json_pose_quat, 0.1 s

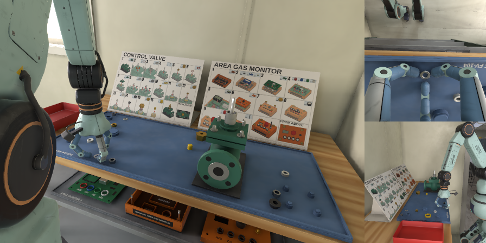R 298 168 868, 0 0 -100, 45 89 -1, 28, tips 0 -22 132, 19 11 133, -19 11 133. Base. Camera -106 -242 1238, 86 30 -41, 36 -93 6
{"arm": {"position": [0.298, 0.168, 0.868], "rotation": [0.001, -0.232, -0.973, 0.003], "gripper": 0.028, "thumb": [0.000, -0.022, 0.132], "index": [0.019, 0.011, 0.133], "middle": [-0.019, 0.011, 0.133]}, "base": [0.000, 0.000, 0.000]}

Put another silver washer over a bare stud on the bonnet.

{"arm": {"position": [0.299, 0.168, 0.868], "gripper": 0.021, "thumb": [0.000, -0.016, 0.132], "index": [0.015, 0.009, 0.133], "middle": [-0.015, 0.009, 0.133]}}
